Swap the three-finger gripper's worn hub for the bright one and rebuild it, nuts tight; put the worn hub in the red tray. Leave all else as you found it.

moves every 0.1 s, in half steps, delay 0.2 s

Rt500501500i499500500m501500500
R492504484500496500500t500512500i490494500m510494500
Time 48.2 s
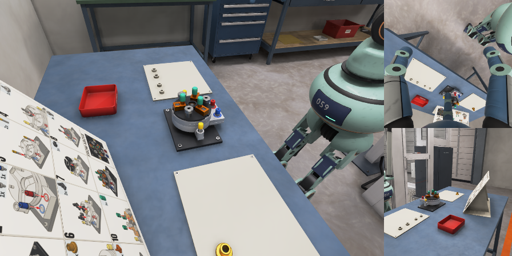C543 R571535474500600500542500409142t500418647i571541647m429541647e639448427

R482512458500490500500
R468522426500486500500t500511499i491495499m509495499
R456530402500484500500t500507499i491495499m509495499
R452534388500484500500t500506500i490495500m510495500
R452536382498484500500t500505500i490494500m510494500
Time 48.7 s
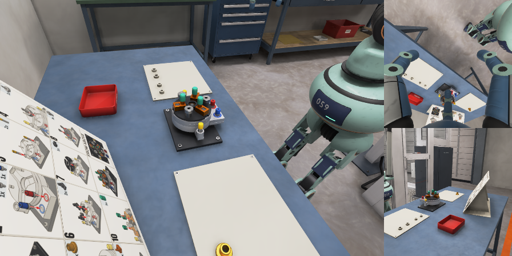C543 R566539463500600500549500413122t500431647i560534647m440534647e639448425

R464536380498486502500t500506500i489494500m511494500
R478536376498486502500t500507500i490494500m510494500
R492536372498484500500t500508500i490494500m510494500
R502536370498484500500t500508500i490494500m510494500
R512536370498484502500t500508500i490494500m510494500
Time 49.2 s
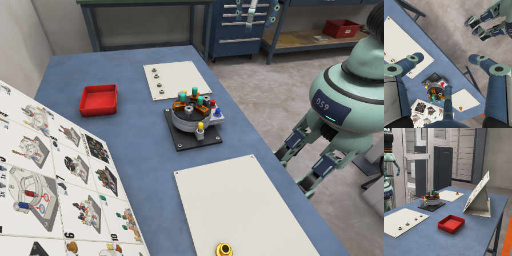C543 R557548430500600501561501421092t500441646i545526647m455526647e635449420

R518536370498484502500t500509500i490494500m510494500
R530536376498486500500t500509500i490494500m510494500
R542538380498486500500t500512500i490494500m510494500
R550536382498484500500t500512500i489494500m511494500
R554534388496484500500t500512500i491495500m509495500
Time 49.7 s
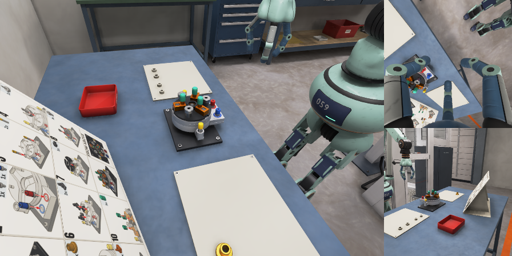C543 R562558396500600501572501430062t500454647i530518647m470518647e633450413

R550532402496484500500t500512500i495497500m505497500
R538526424498486500500t500512500i497498500m503498500
R524516450498488498500t500504499i494496498m506496498
R510506480t500515494i478488489m522488489
Rt500505498i493496497m507496497
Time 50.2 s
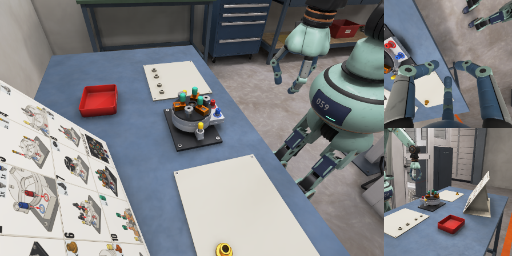C543 R574567370499600501581501441034t500473647i521512647m479512647e633451405

Rt500515494i485491491m515491491
Rt500496504i512507506m488507506
B504499499
B513495496
Rt500497501 B525490491
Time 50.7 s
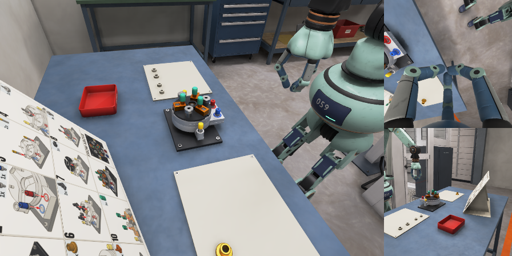C543 R575567369500600500582500443011t500482644i510506643m490506643e633451405

B537485487
B546481484
B553478482
B558476480
B558476480
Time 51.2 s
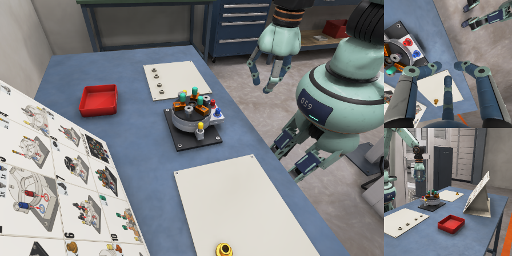C543 R554567372500600500579500439029t500477646i519511647m481511647e617451405

B555477481
B549480483
B541483486
B532487489
B520492493
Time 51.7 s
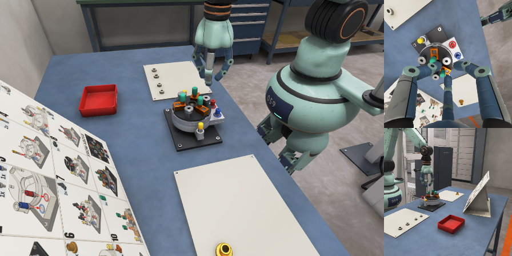C543 R518567379500600500575500434029t500477646i519511647m481511647e583451407

hold
hold
hold
hold
hold
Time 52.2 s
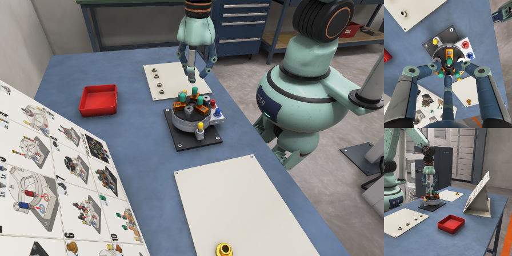C543 R510567381500600500574500432029t500477646i519511647m481511647e572451408

hold
hold
hold
E508509
E529531
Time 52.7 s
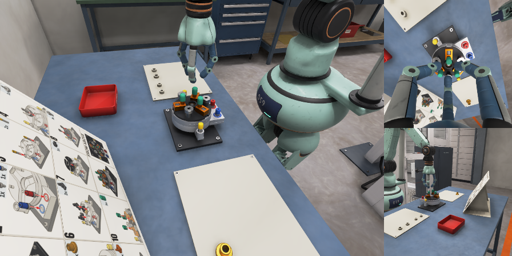C543 R510567381500600500574500432029t500477646i519511647m481511647e573451408

E553558
E567573
E560566
hold
hold
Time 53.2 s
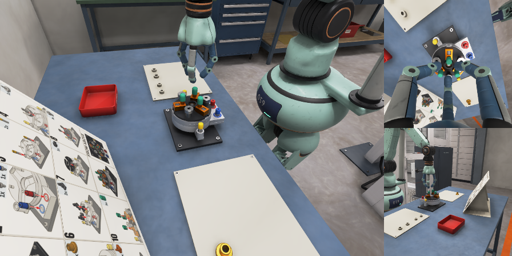C543 R510567381500600500574500432029t500477646i519511647m481511647e573451408

hold
hold
hold
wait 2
R502518498
R505536497
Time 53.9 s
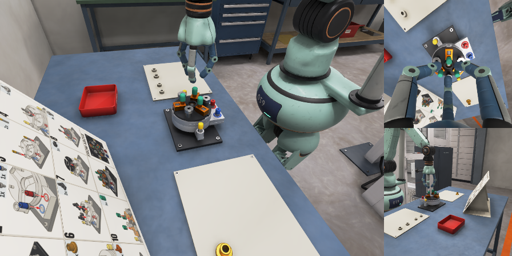C543 R510567381500600500574500432029t500477646i519511647m481511647e573451408

R504540499500502500500
R500534500
R500528500
R502522500
R502512500
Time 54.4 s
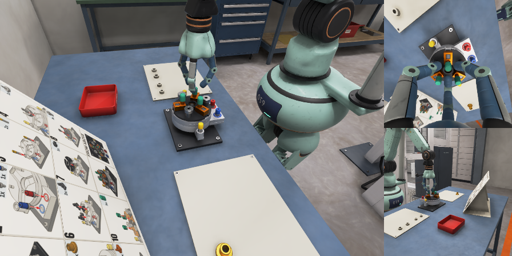C543 R511575380500600500573500432029t500477646i519511647m481511647e568453407

R500504500
hold
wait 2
Rt500505500i495497500m505497500
hold
hold
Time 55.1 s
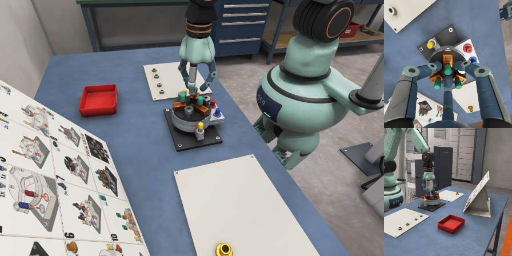C543 R511578380500600500573500432029t500477646i519511647m481511647e567454406

Rt500505500i495497500m505497500
Rt500505500i495497500m505497500
Ri495497500m505497500
Rt500505500i495497499m501499499
Rt500503498i494497496m506497496
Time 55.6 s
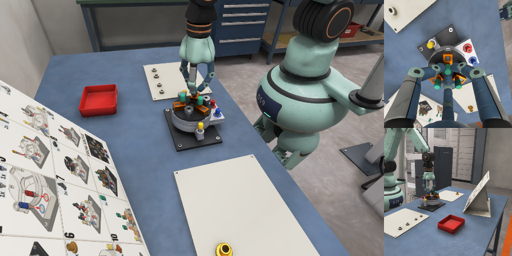C543 R511578380500600500573500432014t500485647i513507647m487507647e567454406

Rt500507496i490494493m511494493
Rt500510494i486491491m516491491
Ri487492492m514492492
hold
R500494500
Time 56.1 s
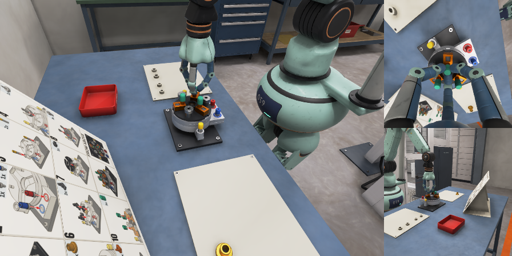C543 R511578380500600500573500432010t500486646i511506646m489507646e567454406

R500482500
R500472500
R500470500500502500500
R497466504500512500500
R496458511500530500500
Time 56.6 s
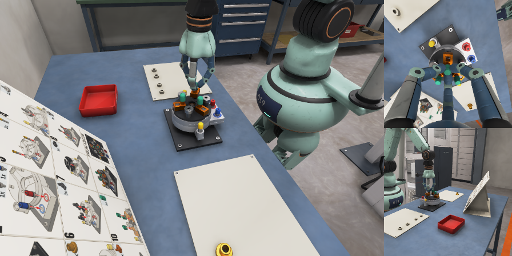C543 R511573380500600500573500432010t500486646i511506646m489507646e569453407

R490468535500542500500
R480500568500546500500
R472530591500546498500
R469548596500544498500t500510495m512491493
R470558600502546500500
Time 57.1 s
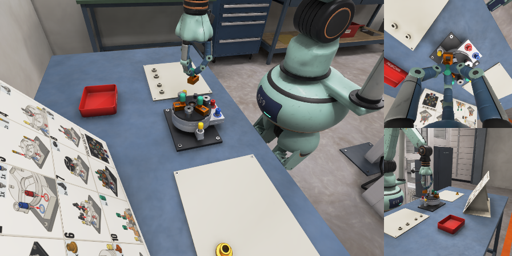C543 R508568391500600499548500412010t500486646i511506646m489507646e572451411

R471560598502544502500
R474564589502546500500
R479572572502546500500
R486570548502546500500
R492558525502546502500
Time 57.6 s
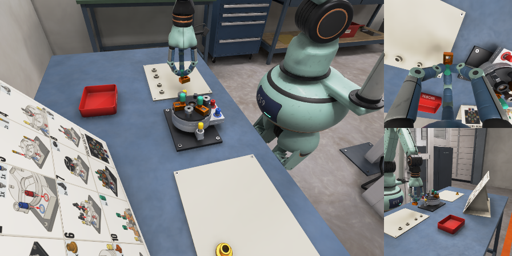C543 R500585416501600499506499400010t500486646i510506646m489506646e559456416

R499540508502534502500
R502526502502516500500
R500514500i489492494m513492493
hold
hold
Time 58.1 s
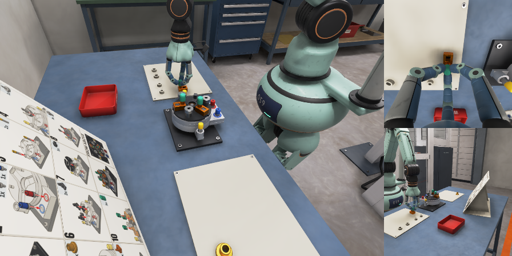C543 R498597421500600500477500403010t500486646i510506646m489506646e548463419

hold
Rt500505498i494496497m506496497
Rt500501500i499500500m500499500
Rt500498500i502501500m498501500
Rt500496500i504502500m496502500
Rt500491500i508505500m492505500
Rt500491500i509505500m492505500
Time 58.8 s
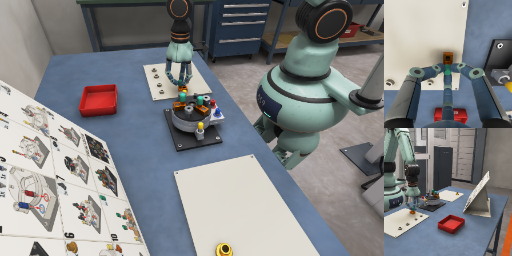C543 R498597421500600500477500403013t500484646i512507647m487507647e548463419

Rt500496500i506503500m495503500
hold
Rt500501500
R500498500
R500490500500504500500
R500478500500508500500
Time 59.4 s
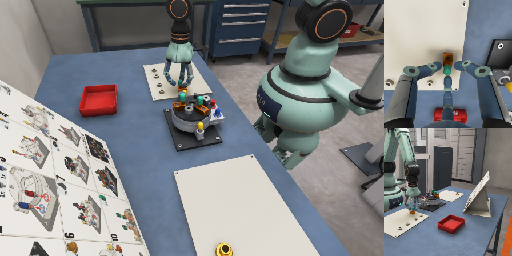C543 R498597421500600500478500403030t500477646i520511646m480511646e548463419

R503462492500518500500
R505444481500532500500
R512436455500542500500
R524440423500546500500
R530448398500546500500
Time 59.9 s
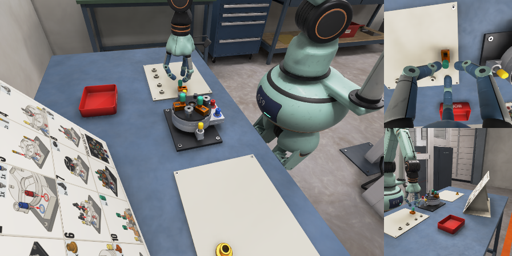C543 R499589419500600500464500407030t500477646i520511646m480511646e554459418

R534454388498544500500
R534458384498544500500
R534460386498544500500
R532466386498544498500
R531480390498544498500
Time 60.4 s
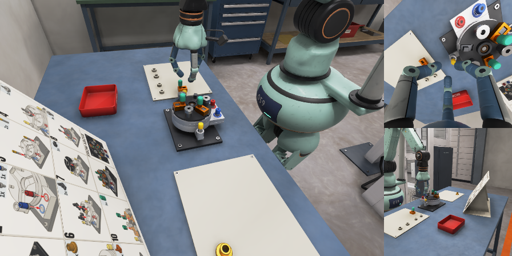C543 R507575393499600501429500430030t500477646i520511646m480511646e568452410

R525504413498544500500
R515530450498542500500
R506540479498532500500
R501536494
R500524500498504500500
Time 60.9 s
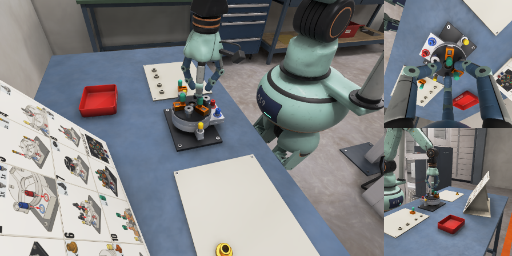C543 R514572369499600501406500465030t500477646i520511646m480511646e570453403

hold
hold
hold
Rt500505500i496498500m504498500
hold
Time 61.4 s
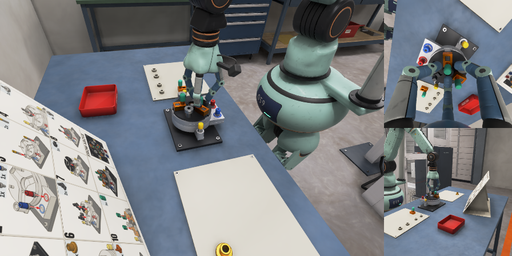C543 R514578368500600500404500471030t500477646i520511646m480511646e567455401

Ri496498500m504498500
Rt500505500i496498500m504498500
Ri496498500m504498500
Rt500505500i496498500m504498500
Rt500505500i496498500m504497500
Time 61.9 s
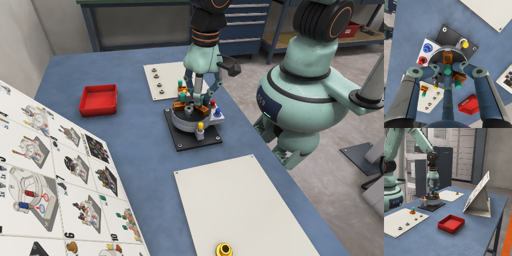C543 R514578368500600500404500471019t500483646i516509647m485509647e567455401

Rt500505500i496498500m504497500
Rt500502499i497498499m503498499
Rt500505497i492495495m508496495
R500494500t500509495i487492492m513493492
R500482500t500511494i486492491m514492491
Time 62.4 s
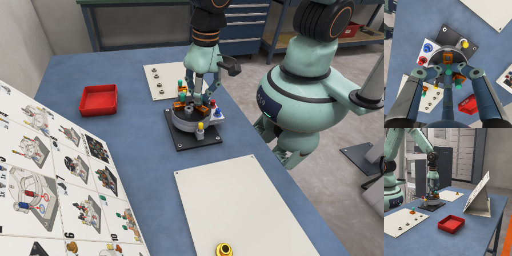C543 R514578368500600500404500471012t500487647i513508647m488507647e567454401

R500474500i487493492m513493492
R500472500
R503466494500512500500
R508456487500530500500t500509495m512493493
R522470467500542500500
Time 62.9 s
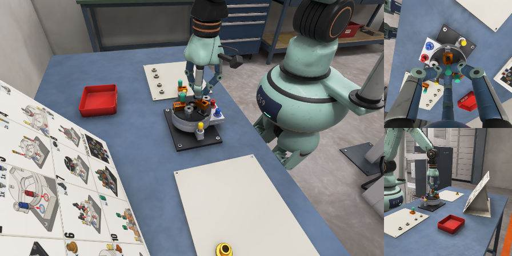C543 R514572368499600500404500472010t500488646i512507646m489506646e570453403

R541504440500546500500
R552536422500544498500
R557552415498544498500
R557560415498546500500
R559562415498546500500
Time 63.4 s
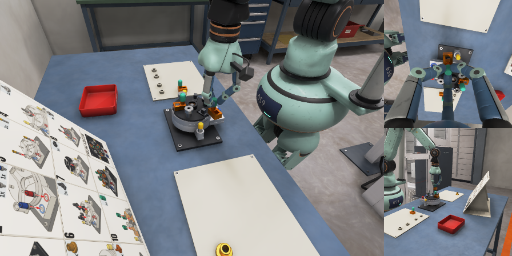C543 R524572354500600501401500511010t500488646i512507646m489506646e573452400

R557564419498546500500
R548566431498544500500
R535564449498546500500
R519554473498546500500
R508540489498536500500
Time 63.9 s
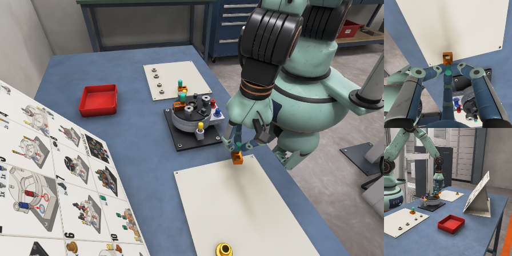C543 R538589333500600501414499551010t500488646i512507646m489506646e569460383

R503526496498518500500
R500512500
hold
hold
Rt500505498i493497497m506497497
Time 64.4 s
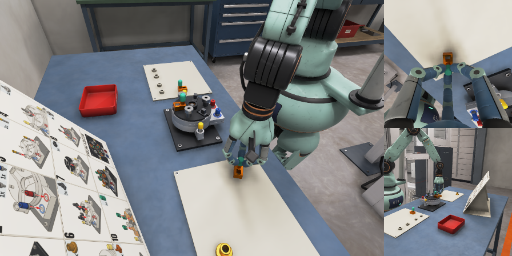C543 R540597331500600500427500568010t500487646i512506646m489506646e566465376

Rt500500501i499500500m501500500
Rt500498500i502501500m498501500
Rt500496500i503502500m496502500
Rt500492499i507504500m492504500
Rt500491500i507505500m492505500
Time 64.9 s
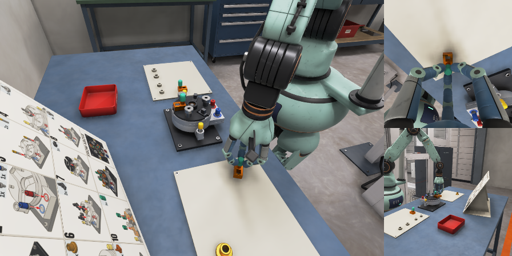C543 R540597331500600500427500568014t500485647i514507646m487507646e566465376

Rt500494500i505503500m495504500
hold
hold
hold
R500492500500502500500
R500478500500508500500
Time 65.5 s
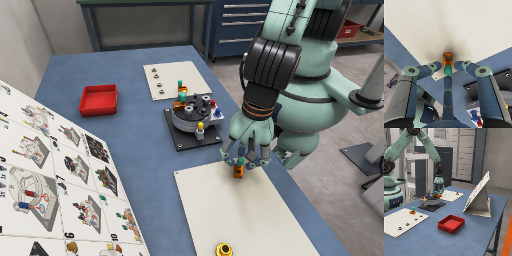C543 R540597331500600500427500568030t500477646i520511646m480512646e566465376

R495460505500520500500
R487444514500532500500
R470436533500542500500
R445440559500544500500
R428448577502544500500
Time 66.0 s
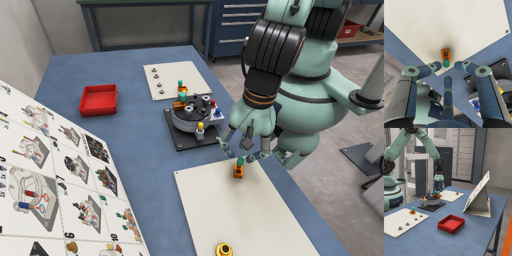C543 R539589332500600500437500578030t500477646i520511646m480512646e569461381

R418454585502546500500
R418458585502544500500
R416458589502546500500
R418466585502544500500
R423480582502544500500
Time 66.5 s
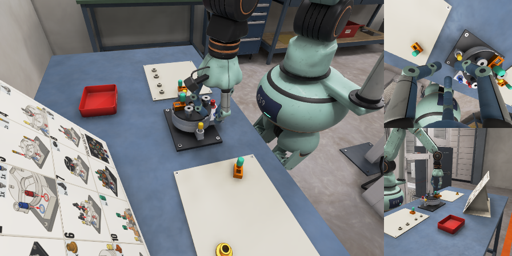C543 R520575352500600499475501597030t500477646i520511646m480512646e569455396

R438502566502544500500
R463530538502542502500
R485542516502532502500
R495536503
R500522500
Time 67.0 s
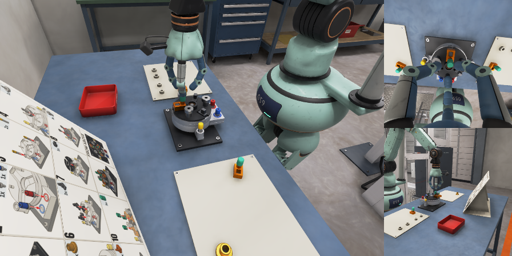C543 R503572370500600499516500599030t500477646i520511646m480512646e563456402

hold
R500502500500500500500
hold
hold
Rt500504500i496498500m503498500
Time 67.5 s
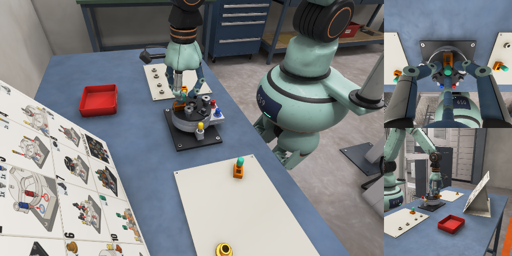C543 R502578371500600500523500597030t500477646i520511646m480512646e560458401

hold
Rt500504500
Rt500504500i496498500m503498500
Rt500504500i496498500m503498500
Rt500504500
Rt500504500i496498500m503498500
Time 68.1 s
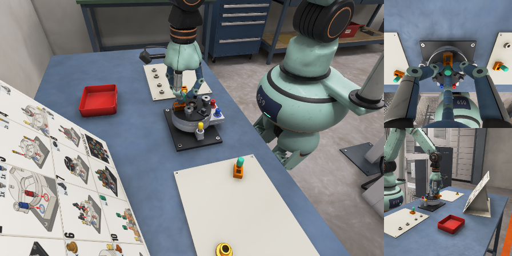C543 R502578371500600500523500597021t500482646i516509646m484510646e560458401

Rt500504500i496498500m503498500
Rt500504500i496498500m503498500
Rt500501499i498499499m501499499
Rt500505497i493496496m507496496
Rt500509495i489493493m512493493
Rt500510495i487492492m513493493
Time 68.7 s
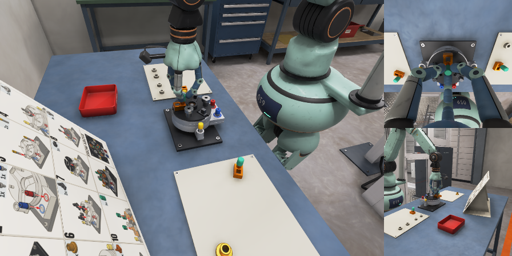C543 R502578371500600500523500597013t500486647i512507647m486508647e560458401

hold
R500492500i488493493
R500480500
R500470500500502500500
R500466500500506500500
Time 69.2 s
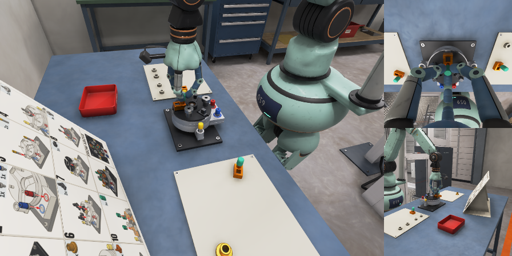C543 R502577371500600500523500597011t500487646i511506646m488507645e560458401

R503460509500512500500
R506452525500522500500
R513466555500530500500
R521506591500532500500
R523536614500532498500
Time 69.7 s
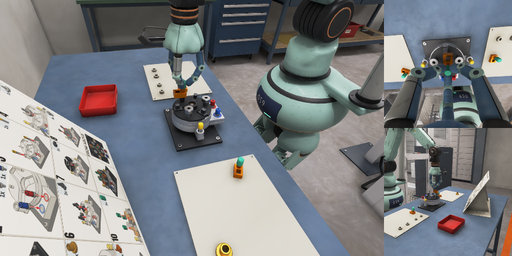C543 R502567373499600500532500595011t500487646i511506646m488507645e566454405

R524550618500530498500
R526554620502532500500
R526554618502532500500
R525558612502532500500
R523568603502530500500
